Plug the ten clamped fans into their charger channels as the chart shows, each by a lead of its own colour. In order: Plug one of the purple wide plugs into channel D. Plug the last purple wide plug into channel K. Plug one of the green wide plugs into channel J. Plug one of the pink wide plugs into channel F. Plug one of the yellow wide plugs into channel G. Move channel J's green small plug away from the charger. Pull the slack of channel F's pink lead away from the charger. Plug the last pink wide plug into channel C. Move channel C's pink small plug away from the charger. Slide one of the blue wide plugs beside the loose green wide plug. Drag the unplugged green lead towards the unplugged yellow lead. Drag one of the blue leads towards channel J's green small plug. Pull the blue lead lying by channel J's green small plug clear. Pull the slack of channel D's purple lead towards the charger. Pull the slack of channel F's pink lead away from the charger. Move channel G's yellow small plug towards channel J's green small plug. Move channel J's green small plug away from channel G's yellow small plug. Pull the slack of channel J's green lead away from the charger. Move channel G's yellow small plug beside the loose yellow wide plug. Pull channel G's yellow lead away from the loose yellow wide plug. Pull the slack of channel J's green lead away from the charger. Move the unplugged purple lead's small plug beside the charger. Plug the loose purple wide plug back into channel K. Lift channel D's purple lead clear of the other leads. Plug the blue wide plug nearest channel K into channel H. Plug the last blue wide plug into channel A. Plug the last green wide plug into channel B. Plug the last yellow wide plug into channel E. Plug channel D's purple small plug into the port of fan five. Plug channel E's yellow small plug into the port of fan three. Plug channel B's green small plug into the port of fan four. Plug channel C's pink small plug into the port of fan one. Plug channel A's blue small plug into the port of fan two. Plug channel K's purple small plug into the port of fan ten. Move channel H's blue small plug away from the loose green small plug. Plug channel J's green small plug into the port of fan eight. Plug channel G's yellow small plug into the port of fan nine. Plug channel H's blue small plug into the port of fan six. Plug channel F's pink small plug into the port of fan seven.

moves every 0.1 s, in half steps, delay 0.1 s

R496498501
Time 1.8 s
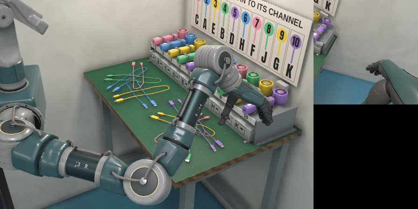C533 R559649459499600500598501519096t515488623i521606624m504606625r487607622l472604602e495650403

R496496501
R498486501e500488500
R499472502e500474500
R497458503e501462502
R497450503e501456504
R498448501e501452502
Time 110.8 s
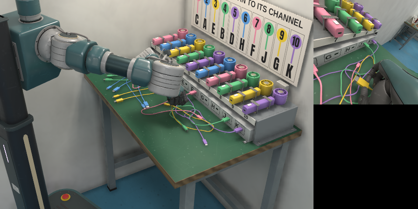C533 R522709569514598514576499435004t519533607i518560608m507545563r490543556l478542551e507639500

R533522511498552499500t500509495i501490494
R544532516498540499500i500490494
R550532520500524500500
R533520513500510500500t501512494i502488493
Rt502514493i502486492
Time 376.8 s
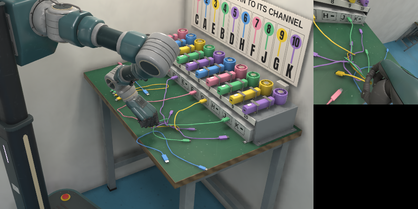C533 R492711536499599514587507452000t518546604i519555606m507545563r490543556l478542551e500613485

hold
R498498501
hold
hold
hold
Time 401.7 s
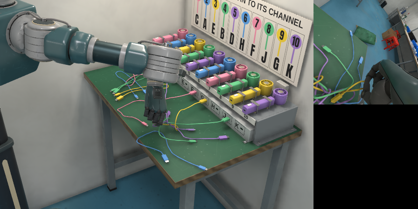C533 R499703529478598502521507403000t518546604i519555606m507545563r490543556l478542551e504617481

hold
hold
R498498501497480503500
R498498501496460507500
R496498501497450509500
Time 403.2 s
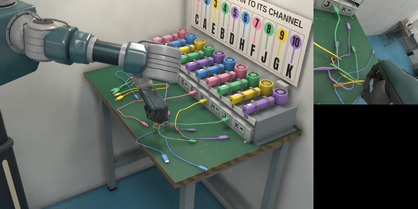C533 R498703529482598487580506441000t518546604i519555606m507545563r490543556l478542551e504617480

hold
hold
hold
hold
hold
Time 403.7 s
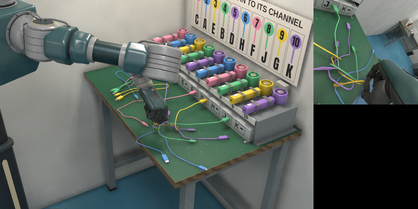C533 R498703529482598487580506440000t518546604i519555606m507545563r490543556l478542551e504617480

R495500504507494496500
R490502509515490489500
R488502510519488488500
R488502510519488488500e497496482
R490504509517486488500
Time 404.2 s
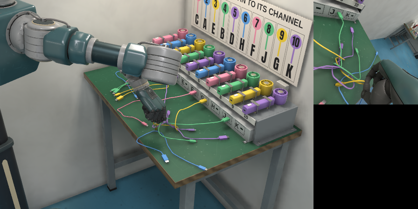C533 R497704531488599494584507446000t518546604i519555606m507545563r490543556l478542551e503617478

R491506511517486488500
R490508509516488491500
R490510507515490493500
R491512505515490493500
R491512505515490493500
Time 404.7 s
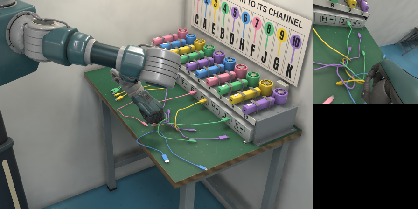C533 R496706534497600509590507457000t518546604i519555606m507545563r490543556l478542551e502617475

R493510504513490494500
R494510506513490494500
R493506504
hold
hold
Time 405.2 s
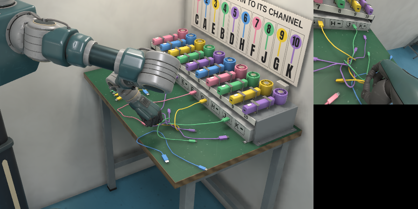C533 R495709535500598518593507464000t518546604i519555606m507545563r490543556l478542551e501619472

R498498501
hold
hold
hold
hold
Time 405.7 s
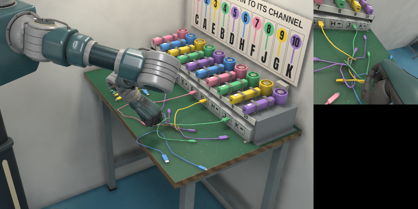C533 R495709535500598518593507464000t518546604i519555606m507545563r490543556l478542551e501619472

hold
hold
hold
hold
hold
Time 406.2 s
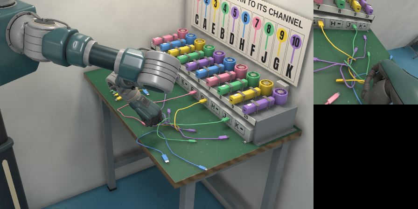C533 R495709535500598518593507464000t518546604i519555606m507545563r490543556l478542551e501619472

R496506501502498499500
R496512499502496499500
R496516499504496499500
R496514499
R496514499504498499500
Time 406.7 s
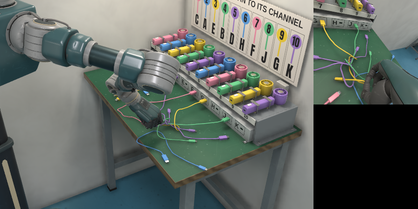C533 R495711536500598520594507466000t518546604i519555606m507545563r490543556l478542551e501620472

R496514501502496499500
R498514501502496499500
R498514501
R498512501502498499500
R498512501500496500500
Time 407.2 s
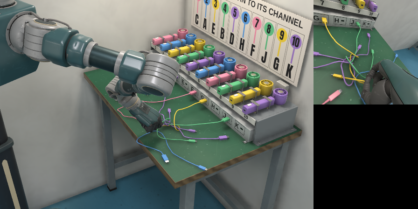C533 R494715536500598522595507469000t518546604i519555606m507545563r490543556l478542551e501621472

R498512499499496498500
R498512499499496498500
hold
hold
hold
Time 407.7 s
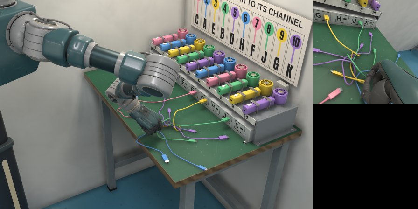C533 R495718536500598521596506471000t518546604i519555606m507545563r490543556l478542551e501623473

hold
hold
hold
hold
hold
